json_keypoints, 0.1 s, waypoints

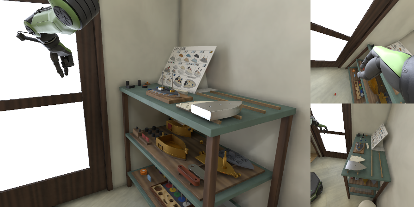R 416 -440 954, 3 -12 -99, 69 -71 10, 5, tips 15 32 125, 15 61 125, 7 44 74, -10 40 66. Base. Camera -504 -196 1050, 75 -61 -26, -63 -78 -1
{"arm": {"points": [411.9, -426.5, 1073.0, 406.9, -431.3, 952.6, 424.4, -449.4, 955.2], "thumb": [15.4, 32.1, 124.7], "index": [15.4, 61.1, 125.2], "middle": [6.6, 43.8, 73.8], "ring": [-10.0, 40.3, 65.6]}, "base": [0.0, 0.0, 0.000]}

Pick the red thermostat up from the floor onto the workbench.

{"arm": {"points": [408.8, -445.9, 1058.3, 396.5, -457.9, 938.5, 420.5, -478.3, 942.3], "thumb": [15.4, 24.6, 124.7], "index": [15.4, 68.6, 125.2], "middle": [6.6, 44.0, 73.4], "ring": [-10.0, 40.3, 65.7]}}
